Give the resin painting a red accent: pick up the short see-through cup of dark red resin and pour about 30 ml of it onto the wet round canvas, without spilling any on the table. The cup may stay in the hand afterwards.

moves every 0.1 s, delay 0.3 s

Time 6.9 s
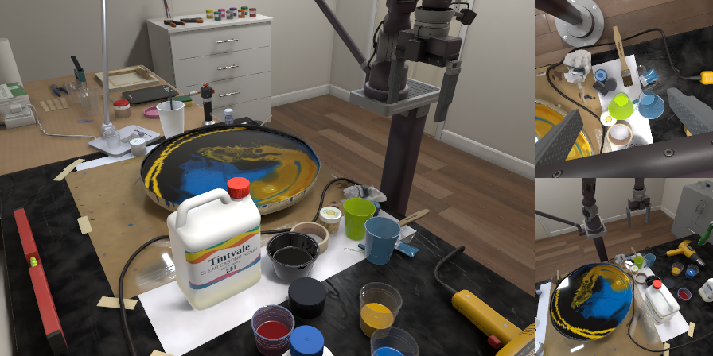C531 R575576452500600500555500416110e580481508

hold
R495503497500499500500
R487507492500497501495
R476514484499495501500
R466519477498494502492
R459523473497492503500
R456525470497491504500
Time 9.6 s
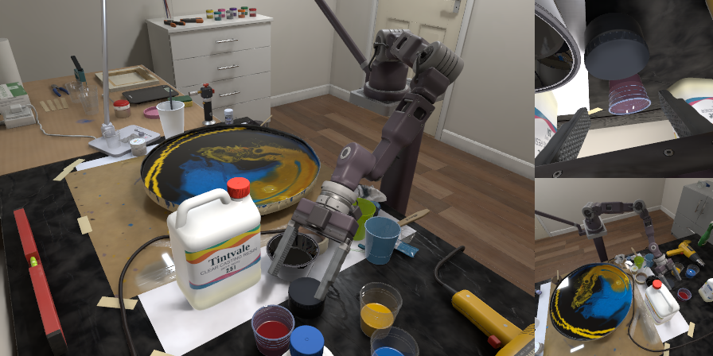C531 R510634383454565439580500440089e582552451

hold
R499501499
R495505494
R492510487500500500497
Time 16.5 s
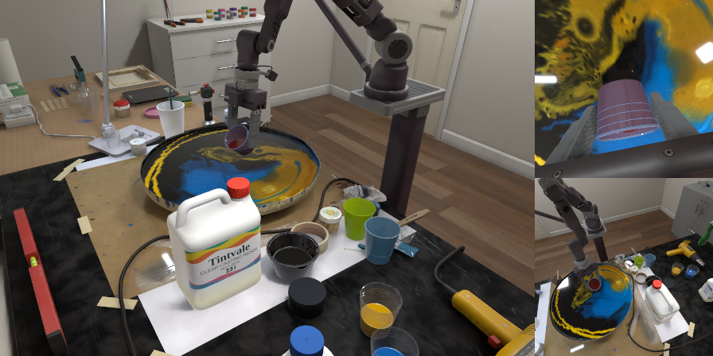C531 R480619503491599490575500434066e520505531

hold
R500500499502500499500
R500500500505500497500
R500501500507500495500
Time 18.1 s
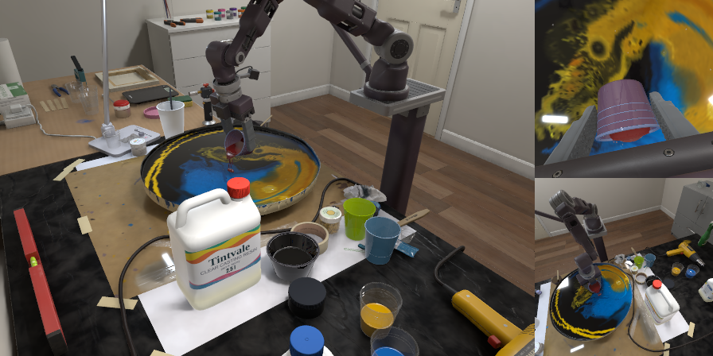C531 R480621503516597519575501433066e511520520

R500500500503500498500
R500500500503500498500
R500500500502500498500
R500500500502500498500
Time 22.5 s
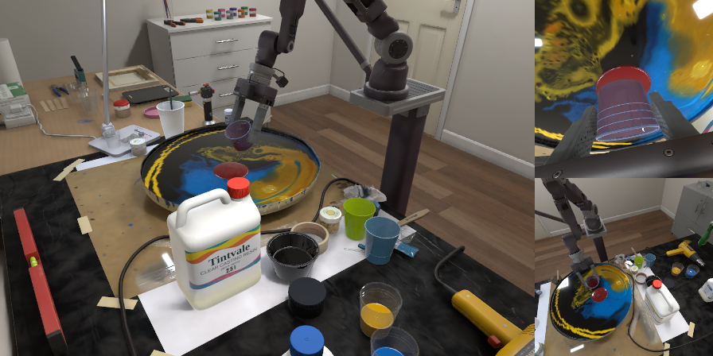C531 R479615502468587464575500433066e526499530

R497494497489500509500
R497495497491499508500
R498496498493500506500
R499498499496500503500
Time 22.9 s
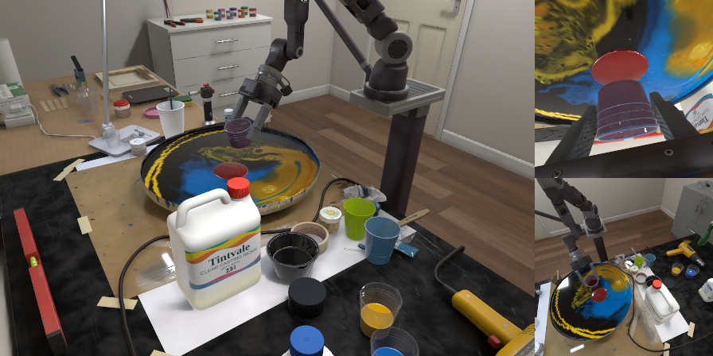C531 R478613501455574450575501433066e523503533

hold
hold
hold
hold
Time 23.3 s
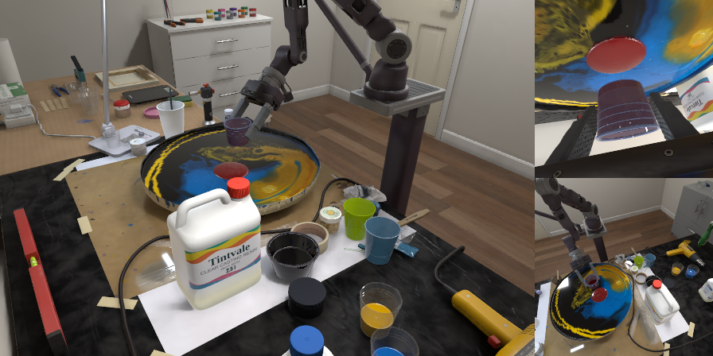C531 R477612501449564443575500434066e519506537

hold
hold
hold
hold
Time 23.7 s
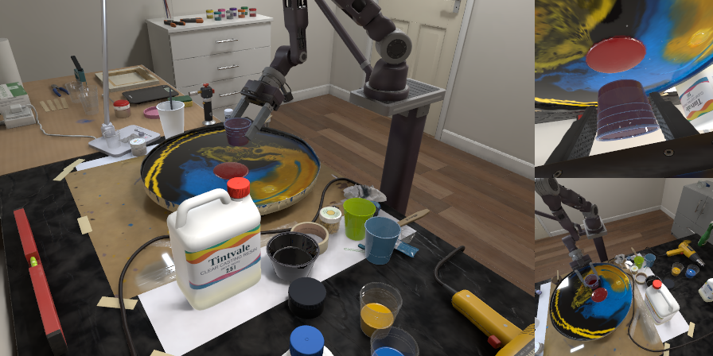C531 R477612500449564443575500434066e519506537

hold
hold
hold
hold
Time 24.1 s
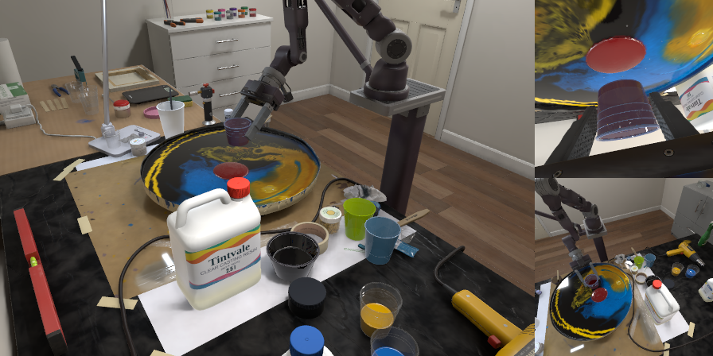C531 R477612500449564443575500434066e519506537

hold
hold
hold
hold
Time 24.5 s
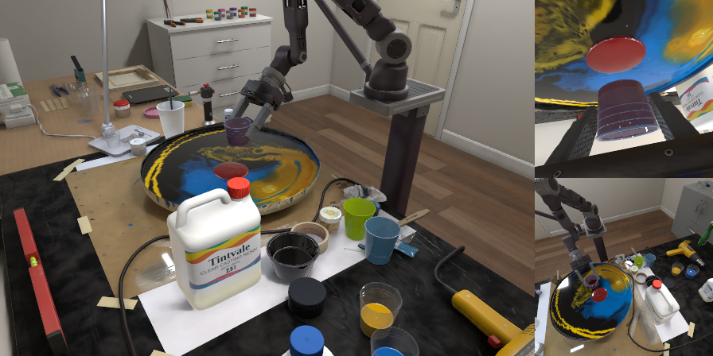C531 R477612500449564443575500434066e519506537

hold
hold
hold
hold
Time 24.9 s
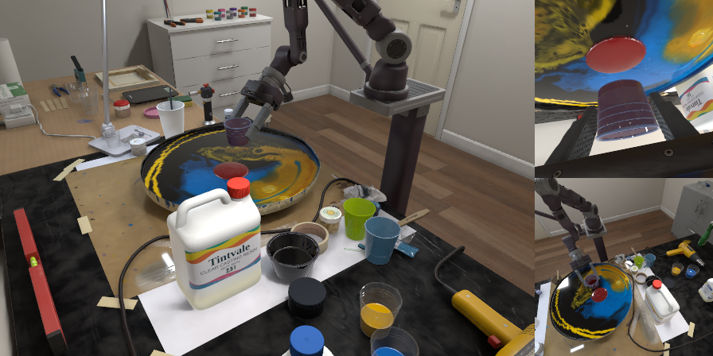C531 R477612500449564443575500434066e519506537

done
